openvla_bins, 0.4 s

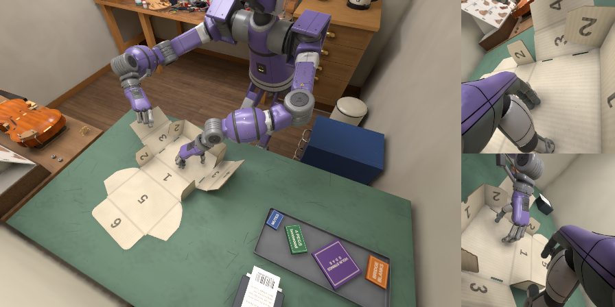R -329 -117 835, -9 78 62, 58 55 -60, 32, tips 17 15 108, 16 81 110, 6 44 75, -10 40 66. L -158 33 886, 1 60 80, 100 -3 0, 63, tips 15 -8 124, 20 -86 125, 4 -85 125, -13 -86 122. Base. Camera 747, 0 -60 -80

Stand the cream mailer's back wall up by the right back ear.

105 192 123 116 81 130 91 128 128 128 128 128 128 128 128 128 128 128 128 128 128 128 128 128 128 182 128 128 128 129 128 128 128 127 128 128 128 128 128 128 128
